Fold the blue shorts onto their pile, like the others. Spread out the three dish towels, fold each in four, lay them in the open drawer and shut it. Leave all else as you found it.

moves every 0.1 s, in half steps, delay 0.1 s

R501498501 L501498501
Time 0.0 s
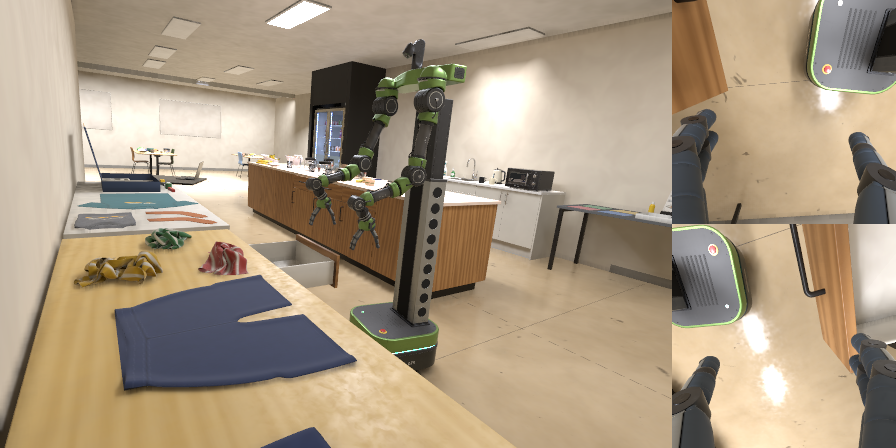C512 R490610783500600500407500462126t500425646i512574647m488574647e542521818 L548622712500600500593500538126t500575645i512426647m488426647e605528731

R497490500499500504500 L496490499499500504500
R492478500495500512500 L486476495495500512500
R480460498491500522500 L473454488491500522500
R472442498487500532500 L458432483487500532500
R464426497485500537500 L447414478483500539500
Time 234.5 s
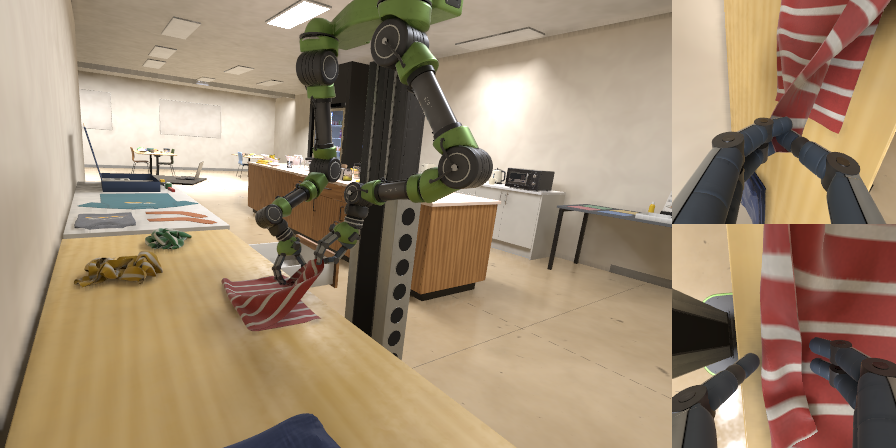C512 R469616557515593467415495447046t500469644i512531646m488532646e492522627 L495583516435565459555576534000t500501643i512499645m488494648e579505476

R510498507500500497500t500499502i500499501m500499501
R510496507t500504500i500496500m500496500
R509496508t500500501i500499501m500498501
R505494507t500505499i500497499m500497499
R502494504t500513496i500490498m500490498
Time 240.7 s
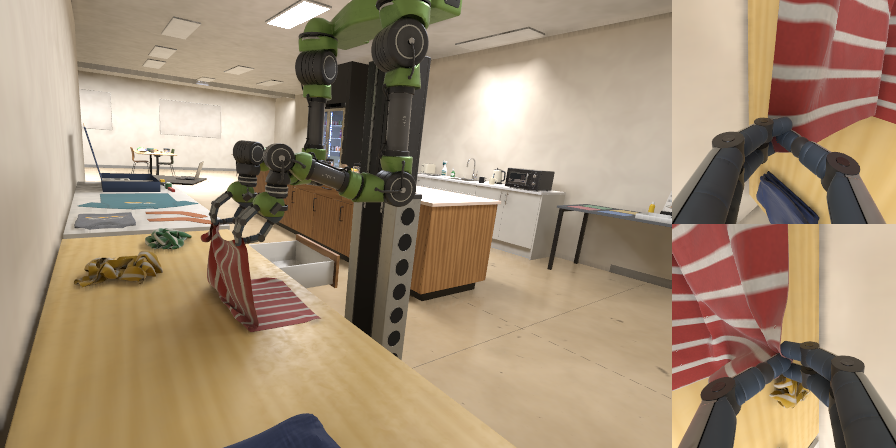C512 R413561527443574464437433461000t500498640i512504643m488504643e480524611 L444561479444575464563567540000t500501643i512499645m488494648e545524518

hold
hold
hold
R503498503
hold
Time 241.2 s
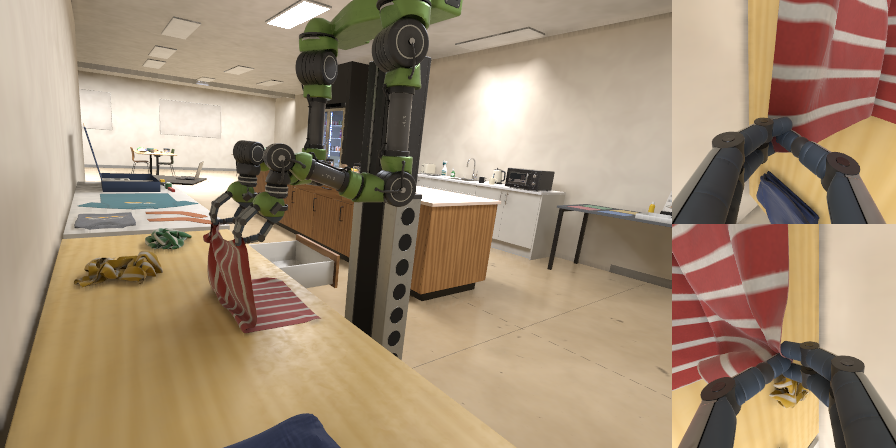C512 R413561527443574464437433461000t500498640i512504643m488504643e480524611 L444561479444575464563567540000t500501643i512499645m488494648e544524518

hold
hold
hold
hold
hold
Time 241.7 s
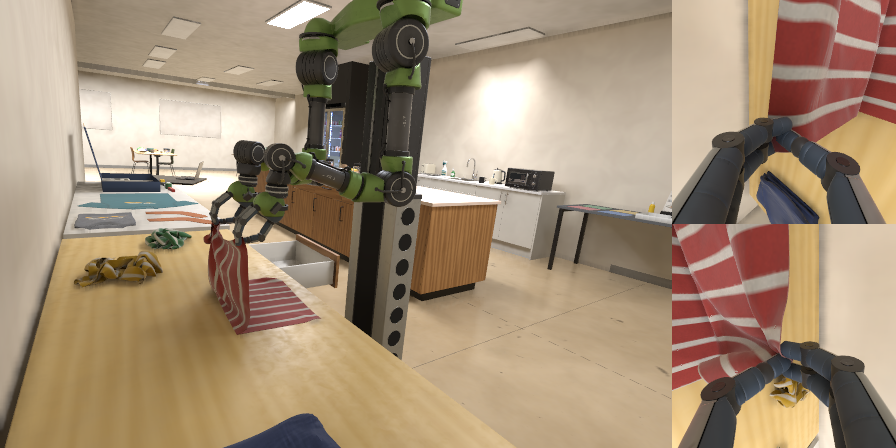C512 R413561528443574464437433461000t500498640i512504643m488504643e480524612 L444561479444574464563567540000t500501643i512499645m488494648e545524518

hold
hold
hold
hold
hold
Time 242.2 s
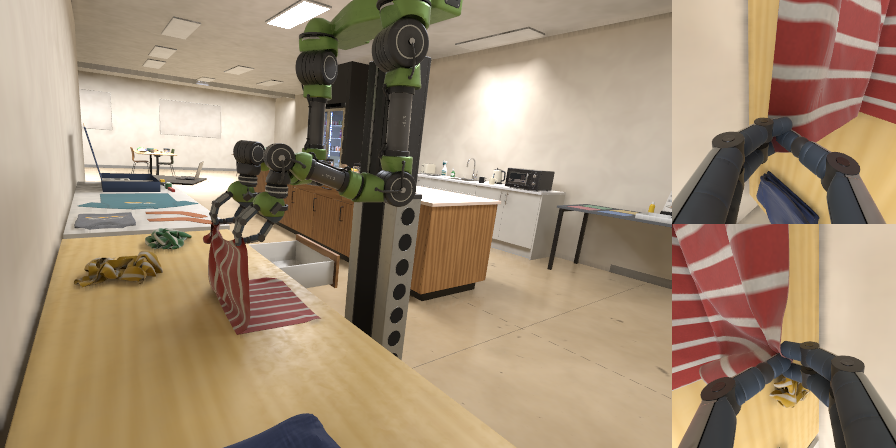C512 R413561528443574464437433461000t500498640i512504643m488504643e480524612 L444561479444574464563567540000t500501643i512499645m488494648e545524518

hold
hold
R490502493501500499500 L488502495
R474506487 L472506486501500499500
R451512474 L449512470
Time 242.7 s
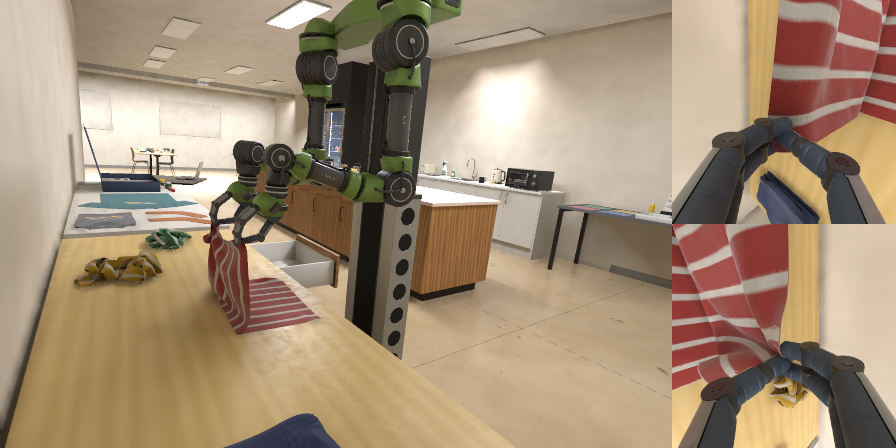C512 R412561527443574465437433460000t500498640i512504643m488504643e479524610 L442561478444575464563567540000t500501643i512499645m488494648e543524518

R433516463501500499500 L432516459503500497500
R422518455503500497500 L419518453
R419518455 L416518453503500497500
R425514461 L425516458
R444508473t500516491 L442508469
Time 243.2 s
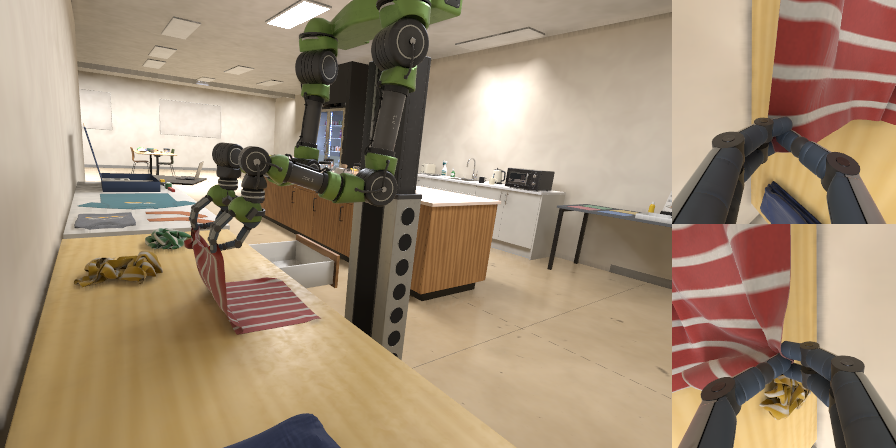C512 R399565520444576466436435460000t500498640i512504643m488504644e472524601 L429565471445576465564565541000t500501643i512499645m488494648e530524513

R487490496 L484490496499500501500
R531474523497500503500 L528474523496502504500
R564468543499500507500i500487494m500486493 L566470544495502506500
R582474553500500511500t500516491 L582474553496500507500
R587484556503500514500 L589484557496500507500
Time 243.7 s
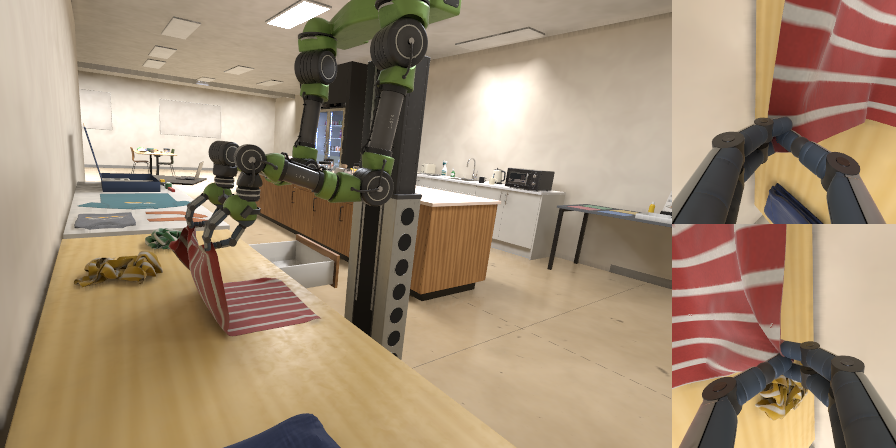C512 R399562521443575466437434460000t500499640i512505643m488504644e471523599 L429563472444575465563566540000t500501643i512499645m488494648e528524512

R590494556508498515500i500486493 L587492556496500507500
R587498556508498515500t500516490m500485492 L587498556496500507500
R587502556511498515500i500485493 L586500554496500507500
R585508556509500517500 L586508557496500507500
R585518556509500517500 L585518556495500506500
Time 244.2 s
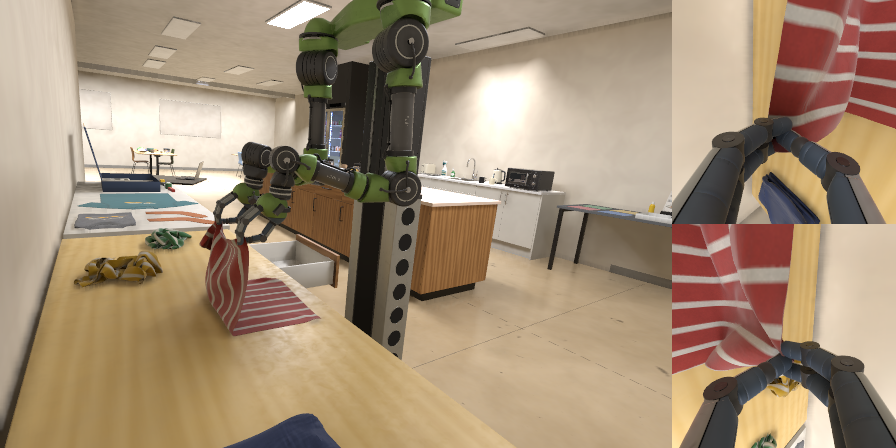C512 R416561532436570469444430456000t500499641i512505644m488504644e482524615 L446561482440571463560570538000t500501643i512499645m488494648e548524519

R583532554509500517500 L582532556495500506500
R579542553509498514500 L580540555496500507500
R577548552509498514500 L579546553496500507500
R574550552509498514500 L577550552496500507500
R573554551509498514500 L573554551496500507500
